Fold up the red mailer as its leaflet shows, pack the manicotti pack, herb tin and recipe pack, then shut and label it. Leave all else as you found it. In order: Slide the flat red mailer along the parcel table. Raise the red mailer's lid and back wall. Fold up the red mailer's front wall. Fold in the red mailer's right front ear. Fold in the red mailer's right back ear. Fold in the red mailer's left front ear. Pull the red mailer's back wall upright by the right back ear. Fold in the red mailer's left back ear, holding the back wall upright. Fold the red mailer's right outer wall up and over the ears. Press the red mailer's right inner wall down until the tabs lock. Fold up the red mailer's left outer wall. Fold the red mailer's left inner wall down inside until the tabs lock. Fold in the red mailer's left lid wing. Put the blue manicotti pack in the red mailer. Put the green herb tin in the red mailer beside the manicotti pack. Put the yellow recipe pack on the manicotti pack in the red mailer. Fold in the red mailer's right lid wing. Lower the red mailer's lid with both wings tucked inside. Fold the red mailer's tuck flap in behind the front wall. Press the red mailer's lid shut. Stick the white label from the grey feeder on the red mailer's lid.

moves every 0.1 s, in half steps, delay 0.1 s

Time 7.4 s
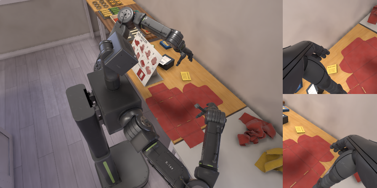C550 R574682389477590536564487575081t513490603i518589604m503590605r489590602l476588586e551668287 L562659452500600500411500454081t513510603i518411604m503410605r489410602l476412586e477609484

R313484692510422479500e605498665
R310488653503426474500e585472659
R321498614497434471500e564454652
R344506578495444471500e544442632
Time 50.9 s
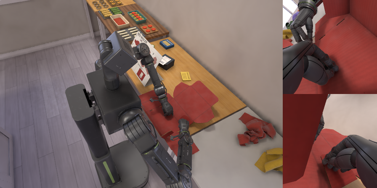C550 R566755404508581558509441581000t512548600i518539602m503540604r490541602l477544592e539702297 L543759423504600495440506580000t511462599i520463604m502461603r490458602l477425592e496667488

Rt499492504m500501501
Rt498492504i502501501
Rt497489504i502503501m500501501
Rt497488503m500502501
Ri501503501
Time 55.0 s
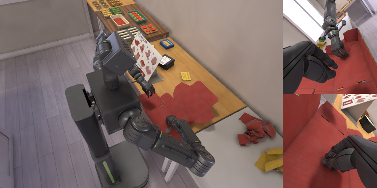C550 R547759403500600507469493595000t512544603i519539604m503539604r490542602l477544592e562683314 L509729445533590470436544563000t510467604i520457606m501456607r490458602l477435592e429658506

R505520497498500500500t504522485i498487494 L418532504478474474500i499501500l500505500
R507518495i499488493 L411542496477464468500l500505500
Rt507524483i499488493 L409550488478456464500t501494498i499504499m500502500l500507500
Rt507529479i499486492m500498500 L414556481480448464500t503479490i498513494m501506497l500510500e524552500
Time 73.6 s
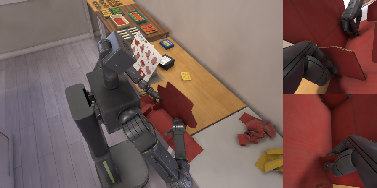C550 R560757395529596504494498600004t510534603i518545606m504557602r490543600l480544590e541702298 L535754439536588468417545533000t508466601i518466602m503461604r490458602l477456592e456684501

L538506456527502476500m499497501
L511502482509502497500t500499499
Rt508520487i498487492m500498500r500499500l499499500 L478498520492502523500i501497501
Rt507515491i499490493 L453494548479502539500t501488495i499505498m501504498
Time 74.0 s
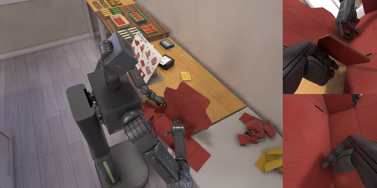C550 R559759395527596504493498600000t509554593i517531601m504559603r490543600l477548592e540703298 L539755435540588474420547538000t509465600i521460605m502458606r490458602l477456592e462684500

L444492573471498548500t501484493i498508496m501505497
Rt503481510i501510504m500501502r499503502l499499500 L448490586473486546500t500489496i498504498m500502499r500497501l499497501
Rt504483510m500498502r499500502l499497500 L456484590481470537500t499510503i500484505m498485503r499484504l496486502
Rm500497501 L453472579494456521500t498539505i502458506m499465503r499464503l497469500
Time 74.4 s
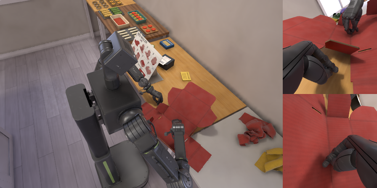C550 R559759395527596504492499600000t508546600i517537603m504559605r489544602l477546591e540703298 L530753448519591462408530526000t508461599i519464603m501454607r489454604l476452593e451677504

Rm500495500 L436458562508448503500t499550502i502451502m501458499r500459499l500465495
Rm500495500 L417454542520446491500t502540500i500465498m501469497r501472497l502474494e409452508
Rt503494502m500495500 L404464526526446482500t502522497i497479495m502483496r501487497e391490495
Ri501504502m500495500 L427480513521462485500t503508498i497491497r500493498l502493497e417510489
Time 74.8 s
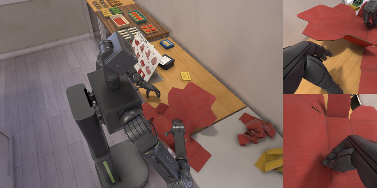C550 R559759395527596504492499600000t509543602i517538604m504553605r489542602l477543591e540703298 L518746457530592476405531498081t509509602i521416606m502413606r489415604l475418589e438667506

Rm500495500 L458492507t502503499l501494497e457508492
Rm500494500 L489498502t502501501m501499500
Rm500494500 L500500500500498500500t501499501m501500500
Ri501503501m500493499 Lt501499501
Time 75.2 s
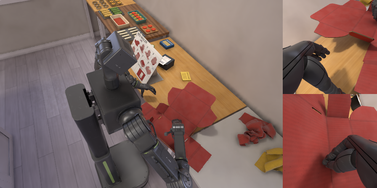C550 R559759395527596503492499600000t509540603i518539604m504548606r489542602l477543591e540703299 L513745459536592484407535491081t511512602i518411604m503410605r489411602l476413586e432668505

Rt503501499i501501500m500497498
R498498498
Rm500498498 Lt501500501
hold
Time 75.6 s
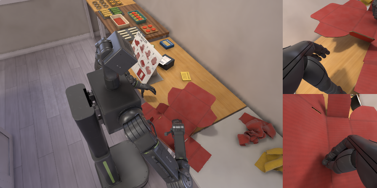C550 R559758395527596503492499600000t509540602i519538604m503548606r489542602l477543591e540703299 L513745459536592484407534491081t512511603i518411604m503410605r489410602l476412586e432668505

Rt502500500 Li499500500
R498500500 L494500499502498498500
L462508497508482487500
L422518492517464475500e468544484
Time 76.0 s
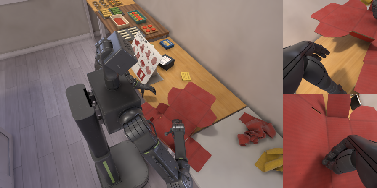C550 R559759395527596503492499600000t509540602i519538604m503548606r489542602l477543591e540703299 L512746459537592486407536489081t512511603i517411604m503410605r489410602l476412586e431669505

Ri501502501 L397524488521452463500e466570476
L395526485521452461500e477584469
L413522487516460466500e487580469
L435518486513468474500e476570465
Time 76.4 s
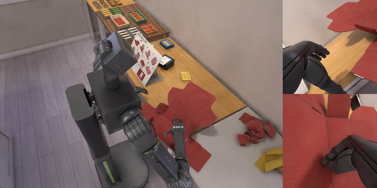C550 R559758395527596503492499600000t510540602i519539604m503547605r489542602l477543591e540703299 L495750458557582509423556471081t512511603i517411604m503410605r489410602l476412586e427681501

L450516487510474479500e447562456
L453516490509478481500e413554440
L450534485508482479500e406560424
L444560472505488470500e412574403
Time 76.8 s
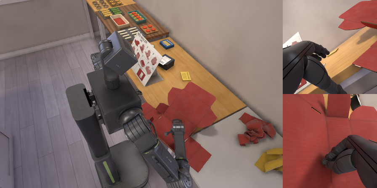C550 R559758395527596504492499600000t510540602i519539604m503547605r489542602l477543591e540703299 L488753456564574522435567464081t512511603i517411604m503410605r489410602l476412586e415691491

L451588455500498465500e430586390
L465606443496512467500e455588386
L481590448494518477500e479568411
L491554468e493538450
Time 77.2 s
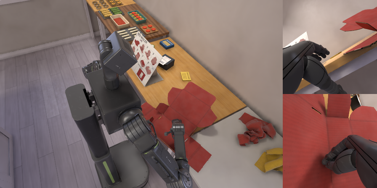C550 R559758395527596504492499600000t510540602i519539604m503547605r489542602l477543591e541703299 L482768448578559519448578466081t512511603i517411604m503410605r489410602l476412586e406706473

hold
L498504498498502500500
hold
hold
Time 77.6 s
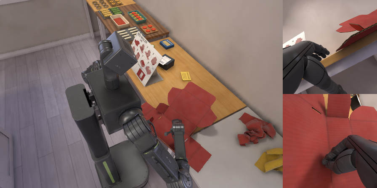C550 R559758395527596504492499600000t510540602i519539604m503547605r489542602l477543591e541703299 L482771446580558515449579466081t512511603i517411604m503410605r489410602l476412586e406708471

hold
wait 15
Ri500501501
hold
hold
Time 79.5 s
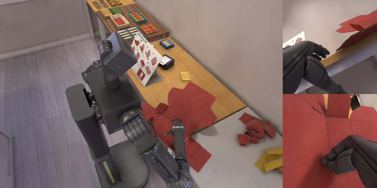C550 R559758395527596504492499600000t509540602i519539604m503547605r489542602l477543591e541703299 L482771446580559515449579466081t512511603i517411604m503410605r489410602l476412586e406707471

hold
hold
hold
hold
hold
hold
hold
hold
hold
hold
hold
Ri501502501
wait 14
Ri500501500
hold
hold
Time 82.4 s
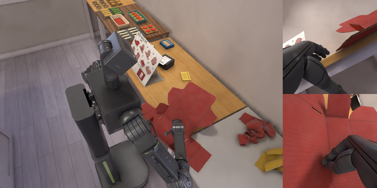C550 R559758395527596504492499600000t509540602i519539604m503547605r489542602l477543591e541703299 L482771446580559515449579466081t512511603i517411604m503410605r489410602l476412586e406707471

hold
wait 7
Ri500501501
hold
hold
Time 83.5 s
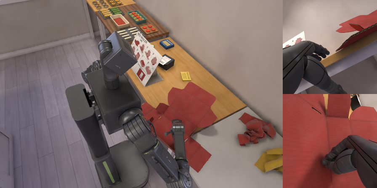C550 R559758395527596504492499600000t509540602i519539604m503547605r489542602l477543591e541703299 L482771446580559515449579466081t512511603i517411604m503410605r489410602l476412586e406707471

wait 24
Rt501501500i501502501
hold
hold
hold
Rt502501500
Ri500501500
hold
hold
hold
hold
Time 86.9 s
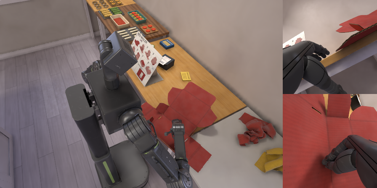C550 R559759395527596504492499600000t509539603i519539604m503547605r489542602l477543591e541703299 L482771446580559515449579466081t512511603i517411604m503410605r489410602l476412586e406707471

hold
hold
hold
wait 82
L500500500
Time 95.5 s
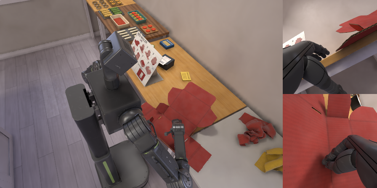C550 R559758395527596504492499600000t509539603i519539604m503547605r489542602l477543591e541703299 L482771446580559515449579466081t512511603i517411604m503410605r489410602l476412586e406707471

R498498502i500501500 L500500502 B500499500
R497498504 L497500506 B500498500
R495498507 L494500509 B500495500
R494500511 L494500513 B499493500
R491500517 L493498515 B499491500
